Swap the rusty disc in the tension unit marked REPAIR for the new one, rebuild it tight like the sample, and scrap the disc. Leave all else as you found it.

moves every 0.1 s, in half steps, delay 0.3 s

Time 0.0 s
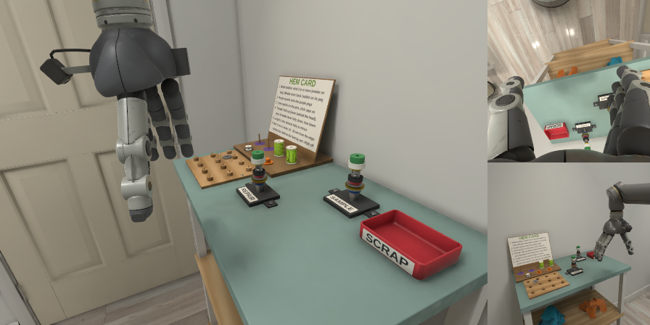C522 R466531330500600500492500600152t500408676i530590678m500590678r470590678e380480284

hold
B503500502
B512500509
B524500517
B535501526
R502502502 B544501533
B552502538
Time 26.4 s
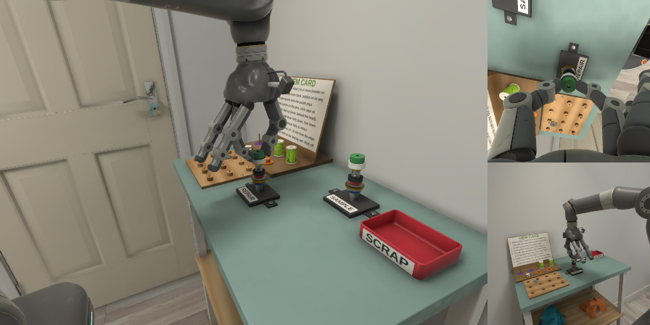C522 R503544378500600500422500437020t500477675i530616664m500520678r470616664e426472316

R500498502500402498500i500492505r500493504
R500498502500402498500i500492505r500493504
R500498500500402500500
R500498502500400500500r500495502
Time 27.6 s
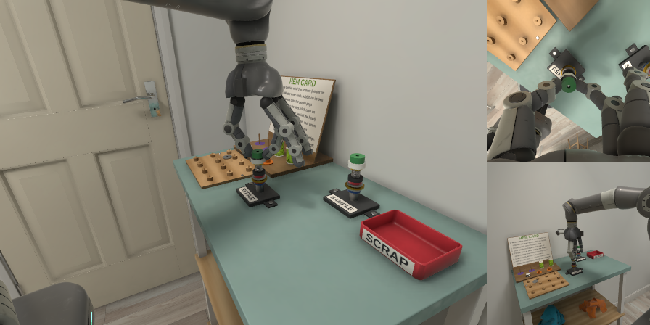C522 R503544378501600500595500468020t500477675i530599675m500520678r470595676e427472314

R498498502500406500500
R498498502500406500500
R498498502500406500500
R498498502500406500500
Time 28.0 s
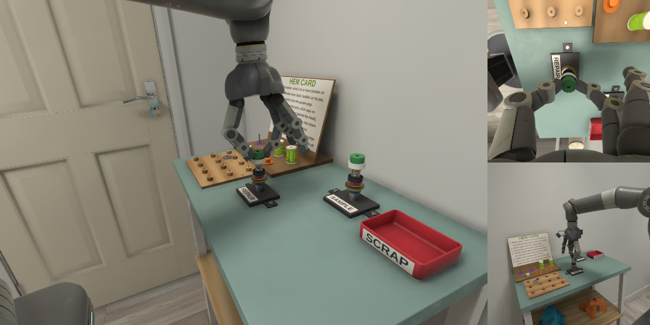C522 R503544378501600501588499547020t500477675i530599675m500520678r470594677e427472313

R498498502500406500500
R498498502498406500500
R498498500498406500500
R498498500500406500500
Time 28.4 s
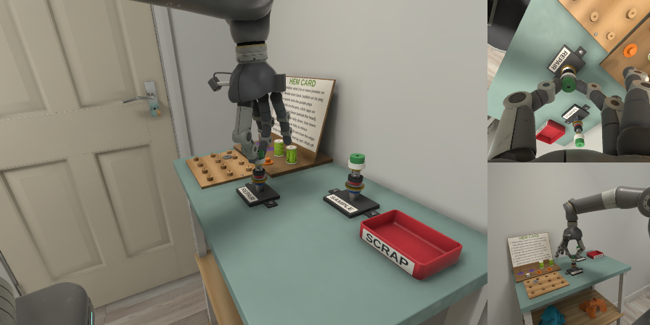C522 R503544378501600501543499590020t500477675i530599675m500520678r470594677e428472312

R498498500500406500500
R500498500500406500500
R500498500500404500500
R500498500498402500500
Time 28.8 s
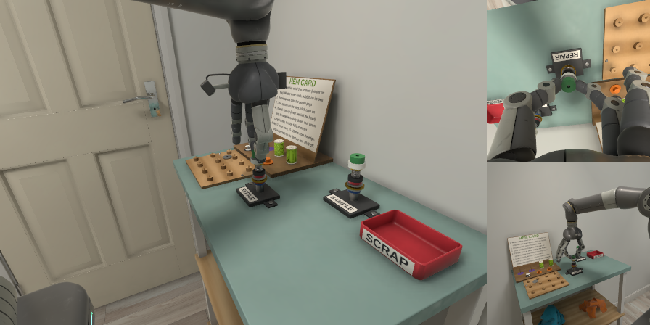C522 R503544378500600501464499593020t500477675i530599675m500520678r470594677e429472312

R500498500498402500500
R500498500500402500500
R500498500500416500500
R500498500500456500500
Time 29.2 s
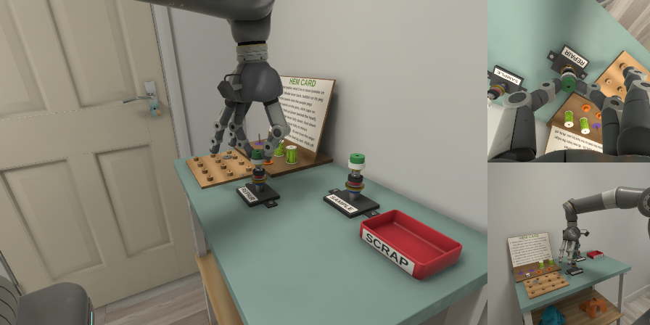C522 R503544378500600500415499553020t500477675i530599675m500520678r470594677e430472312

hold
hold
hold
hold
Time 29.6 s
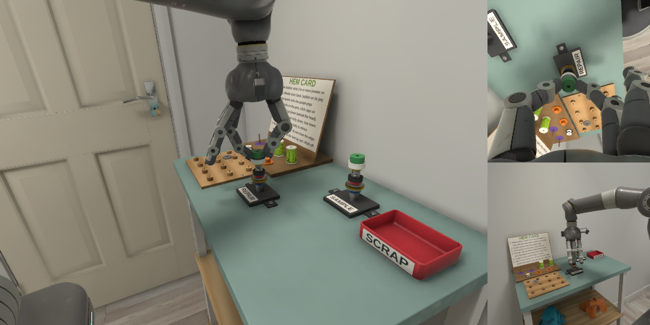C522 R503544378499600500400499498020t500477675i530599675m500520678r470594677e430472311

hold
R500496500
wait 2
Rt500508497m500486495
Rt500501499m500498499
Rt500499500m500501500
Rt500498500m500502500
Rt500497500m500503500
hold
Ri500502499r500502499
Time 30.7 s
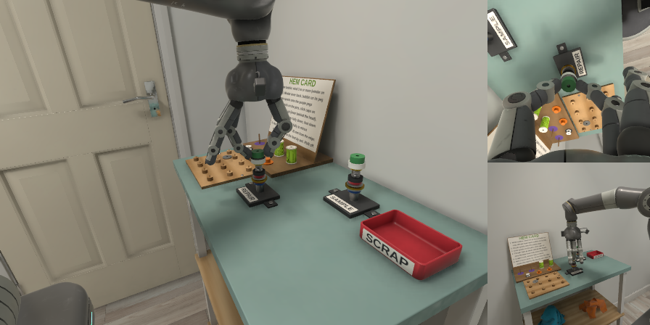C522 R503543378499600500400499498024t500475675i530599675m500522678r470594677e430472311

Ri500513492m500502499r500516491
R500500500500512500500i500519488r500523487
R500500500500546500500i500518487m500501500r500522486
R500500500500578500500i500511491r500514490
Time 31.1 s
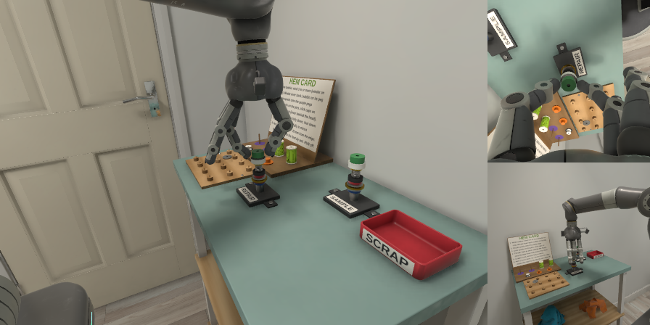C522 R503543378499600500400499498029t500473675i530603673m500525678r470599675e430472311

R500500500500592500500t500499500i500508494
R500500498500598500500i500505496r500505496
R500500498500600500500r500503497
R500500500500598500500i500501499r500502498
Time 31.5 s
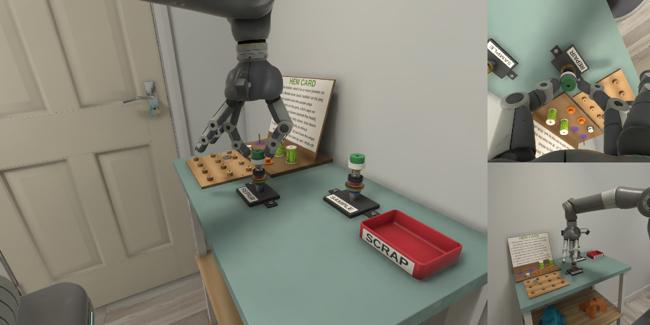C522 R503543378499600500412499547030t500473675i530621660m500526678r470621660e430472312

R500500500500596500500r500503497
R500500500500594500500i500501499
R500500498500594500500
R500500500500594500500r500504496
